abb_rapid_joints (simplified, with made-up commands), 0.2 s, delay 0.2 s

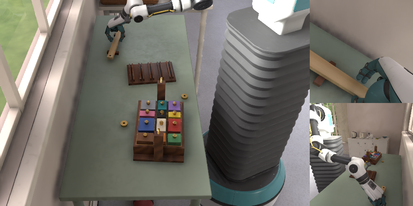R joints 14 35 63 20 -46 24, 471 -576 37, 1 -1 -100, 84 -54 1, 34, tips 15 22 124, 24 71 126, 7 71 126, -10 40 66, -22 39 59. Torso joints 427. Base. Camera 912 862 1030, -30 -65 -70, -91 42 0
MoveAbsJ [14.3,35.4,62.8,19.8,-46.2,23.9], v10, fine, tool0;
g_MoveTo 33.7;
Set_thumb [15.1,22.1,124.4];
Set_index [23.6,70.9,125.8];
Set_middle [6.7,70.7,125.8];
Set_ring [-9.8,40.3,66.0];
Set_little [-21.7,39.0,59.3];
Set_torso [427.2];
Set_base [0.0,0.0,0.0];

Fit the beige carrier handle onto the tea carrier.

MoveAbsJ [14.9,34.6,60.8,19.3,-44.6,23.4], v40, fine, tool0;
g_MoveTo 10.4;
Set_thumb [15.2,27.4,124.3];
Set_index [23.6,61.0,124.8];
Set_middle [6.7,61.9,124.8];
Set_ring [-9.8,40.4,66.0];
Set_little [-21.3,38.2,58.7];
Set_base [-0.1,0.0,0.0];
